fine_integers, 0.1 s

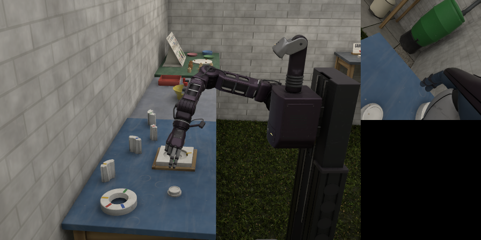R 513 129 156, 22 -4 -97, 17 98 0, 81, tips 13 -11 103, 20 89 104, 5 90 105, -8 34 56, -18 32 50. Base. Camera 505 1299 807, -1 -92 -39, -100 1 0
51350,12884,15569,2553,29013,-302,8060,1264,-1060,10321,1983,8894,10430,526,8961,10529,-849,3382,5572,-1767,3228,5021,0,0,0

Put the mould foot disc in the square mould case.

51366,12859,14828,2556,29013,-302,8060,1264,-560,10421,1983,8294,10530,526,8361,10529,-855,3401,5562,-1706,3229,5044,0,0,0
